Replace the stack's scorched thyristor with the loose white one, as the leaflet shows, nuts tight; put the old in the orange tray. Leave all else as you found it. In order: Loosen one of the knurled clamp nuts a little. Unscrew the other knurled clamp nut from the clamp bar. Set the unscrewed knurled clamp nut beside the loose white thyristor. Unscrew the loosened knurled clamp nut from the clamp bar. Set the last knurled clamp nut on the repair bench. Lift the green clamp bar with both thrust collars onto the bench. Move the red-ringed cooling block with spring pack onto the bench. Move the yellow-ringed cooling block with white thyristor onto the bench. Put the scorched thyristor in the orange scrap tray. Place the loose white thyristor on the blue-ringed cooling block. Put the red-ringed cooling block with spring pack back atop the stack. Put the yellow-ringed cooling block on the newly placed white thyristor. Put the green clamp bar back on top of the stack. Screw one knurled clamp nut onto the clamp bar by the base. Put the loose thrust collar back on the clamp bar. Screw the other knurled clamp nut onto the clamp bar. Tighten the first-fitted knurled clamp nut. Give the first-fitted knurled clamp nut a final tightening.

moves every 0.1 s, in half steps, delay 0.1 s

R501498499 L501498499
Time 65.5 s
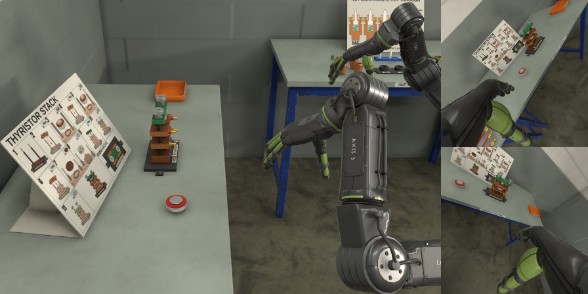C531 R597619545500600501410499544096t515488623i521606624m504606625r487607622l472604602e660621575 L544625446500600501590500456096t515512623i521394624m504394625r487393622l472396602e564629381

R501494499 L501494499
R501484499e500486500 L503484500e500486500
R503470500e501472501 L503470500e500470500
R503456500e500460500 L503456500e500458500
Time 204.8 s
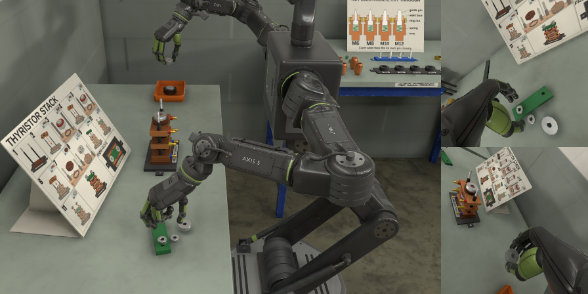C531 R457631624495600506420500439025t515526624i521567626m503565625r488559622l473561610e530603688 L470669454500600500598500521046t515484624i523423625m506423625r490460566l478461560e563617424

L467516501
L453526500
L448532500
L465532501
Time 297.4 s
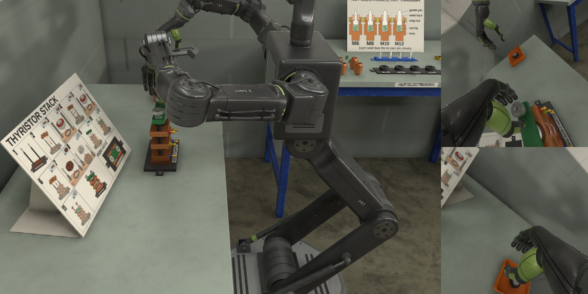C531 R455630638500600500400500497042t515518624i521575625m504575625r487576621l473578609e534602689 L456638565495600498529500404045t516483624i521424625m504423625r488423622l472422609e486596470

L503496500501456501500
hold
hold
hold
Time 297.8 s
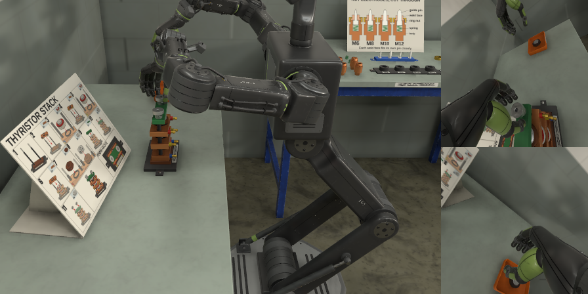C531 R455630638500600500400500497042t515518624i521575625m504575625r487576621l473578609e534602689 L457638566495600497553501415045t516483624i521424625m504423625r488423622l472422609e487592470

hold
Lt499495500i500505500m500505500r500506500l501506500
L504498496
L504498493i500505500m500505500r500506500l500506500
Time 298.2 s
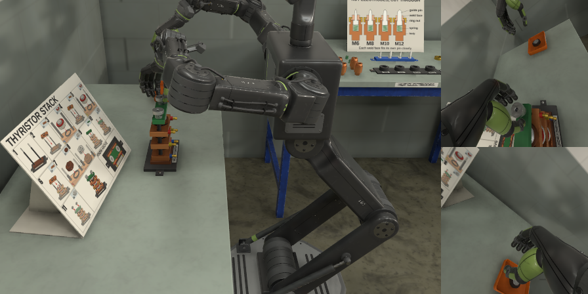C531 R455630638500600500400500497042t515518624i521575625m504575625r487576621l473578609e534602689 L457638565495600497552500415038t515480624i521427625m504427625r488428622l473426609e487592470

Lt500497500i500505500m500505500r500506500l500505500
Lt500497500i500505500m500505500r500506500l500505500
Lt500497500i500503500m500505500r500506500l500505500
Lt500496501i501500500m500505500r500506500l500505500
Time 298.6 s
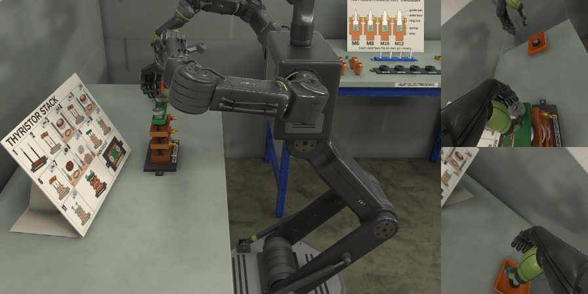C531 R455630638500600500400500497042t515518624i521575625m504575625r487576621l473578609e534602689 L457638565495600498552501415030t515477624i521431626m504433625r488435622l472432609e487592470

Lm500505500r500506500l500505500
Lt501493499i500506499m500502499r500502500l500503500
L503500497t502477492i499515496m501506497
Lt504465485i499521493m501510495
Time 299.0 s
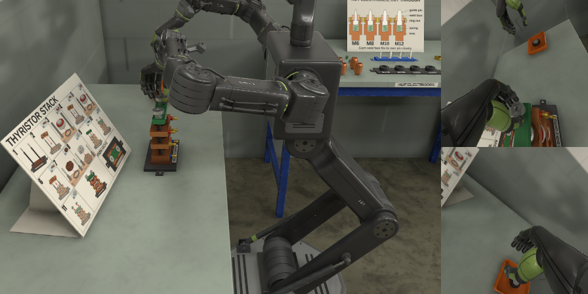C531 R455630638500600500400500497042t515518624i521575625m504575625r487576621l473578609e534602689 L457638565495600497552500415026t515474624i521431626m504434625r488439622l472437609e487592470

Lt504465485i499521493m501511495
Lt504464485i499523493m500513496r500502500l500502500
Lt504464484i499524492m500513495
L503498500499500499500
Lt505461482i498526491m501514495
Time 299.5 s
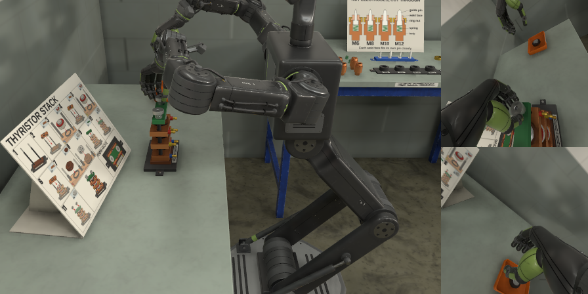C531 R455630638500600500400500497042t515518624i521575625m504575625r487576621l473578609e534602689 L457638565495600498552501415024t515473624i522432626m503434625r488440622l472438609e487592470

L501498499500502500500
L501498499500514500500t505463484i498524492m501513495
L503498497500526500500t504471489i501520494m501511496
L503498497500536500500t503471489i501520494m501510496
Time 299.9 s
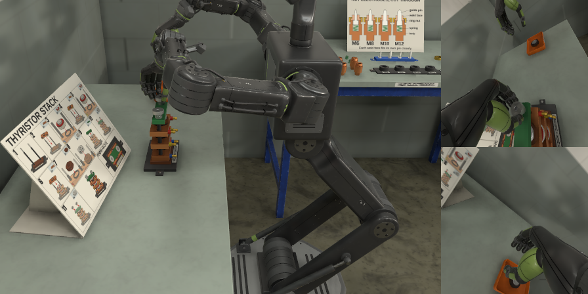C531 R455630638500600500400500497042t515518624i521575625m504575625r487576621l473578609e534602689 L457638565495600497546500411025t516473624i520431626m503435625r488441622l472439609e487594469

L504500499500544500500t502467487i500522493m501511496
L504498499501548499500t501464484i498524492m501512495
L506498500501548499500t500461482i498526491m501513495
L506500500500550500500t497462482i499527490m502512495
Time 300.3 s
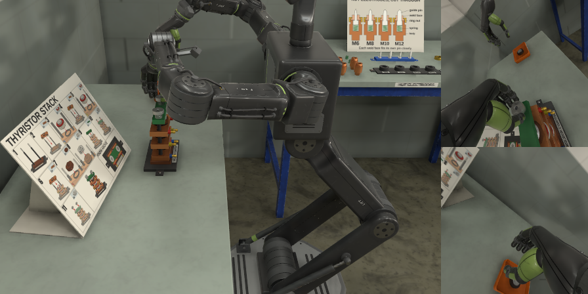C531 R455630638500600500400500497042t515518624i521575625m504575625r487576621l473578609e534602689 L456638564495600500517500401023t522472624i520431626m503436625r488441622l472439609e485601470

L507498502500548500500t495462482e488518520
L507498502499536499500t492463482
L504498499500494500500t489463482
hold
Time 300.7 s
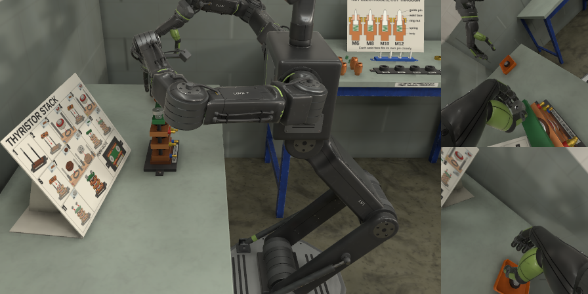C531 R455630638500600500400500497042t515518624i521575625m504575625r487576621l473578609e535602689 L456638565495600501491500400021t526471623i521432626m503437625r488441622l472439609e484602472

Lt487463482
L500498497500500500500
Lt488463482m501514494
Lt492471488i500520494m501511496
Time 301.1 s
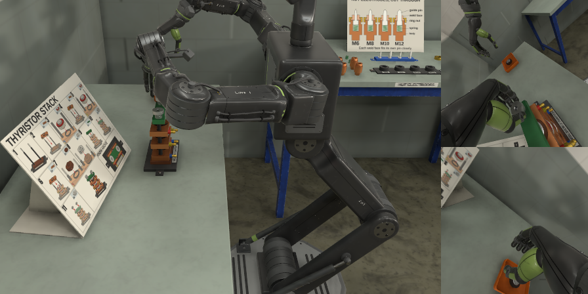C531 R455630638500600500400500497042t515518624i521575625m504575625r487576621l473578609e534602689 L457638565495600501500501400023t523471624i521431626m503435626r488441622l472439609e484602471

Lt496490498i500507499m501504499
L500496497t500501500i500499500m500499500r500499500l500499500
Lt500503500i499497500m500497500r500496500l500496500
L501498499t499504499i500495499m500495499r500494500l500494500
Lt494512500i500490499m501488499r500487500l499484500
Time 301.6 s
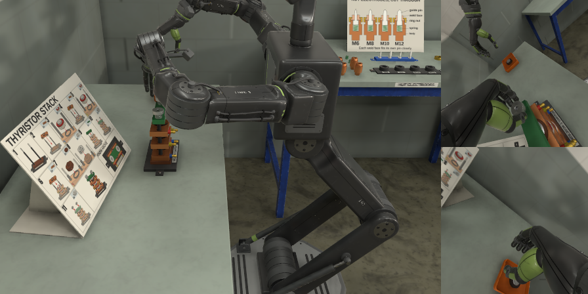C531 R455630638500600500400500497042t515518624i521575625m504575625r487576621l473578609e534602689 L456638565494600501499501400027t524473624i521429626m503433626r488439622l472437609e484602471

Lt492512500i500493499m501491499r500488500l500487500
Lt493507501i500498500m501495500r500489500l501490500
Lt496501500i500502500l501497500
Lt498498500
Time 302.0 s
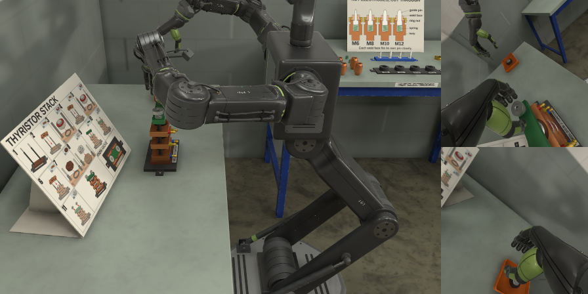C531 R455630638500600500400500497042t515518624i521575625m504575625r487576621l473578609e534602689 L456638565494600501499501400047t516485624i521422625m504423625r488424622l472422609e484602471

hold
hold
L503488497
L502474493500498500500
L502462468500486500500
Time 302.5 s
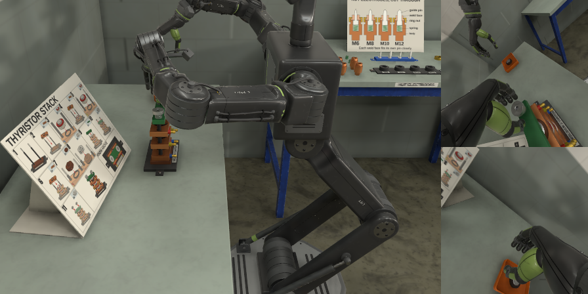C531 R455630638500600500400500497042t515518624i521575625m504575625r487576621l473578609e534602689 L456637565494600501499501400045t515483624i521423625m504423625r488423622l472421609e484602471

L504458438500472500500
L506472411501458499500
L507488394501450499500
L508498387501448499500
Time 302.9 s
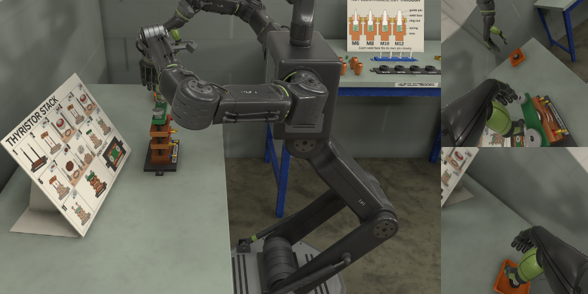C531 R455630638500600500400500497042t515518624i521575625m504575625r487576621l473578609e534602689 L457630550495600500523501403045t515483624i521423625m504423625r488423622l472421609e494598456

L508498387501448499500e577496418
L507498388501448499500
L507498388501446499500
L507498388500446497500
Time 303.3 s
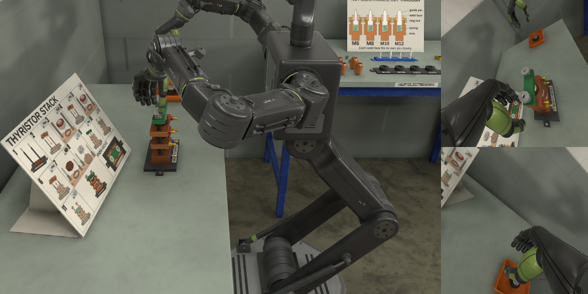C531 R455630638500600499400500497042t515518624i521575625m504575625r487576621l473578609e534602689 L458630526496600500559502419045t515483624i521423625m504423625r488423622l472421609e511599439

L505498390500448497500
L505498387500448497500
L505498387499446499500
L507498388499446499500e571510470
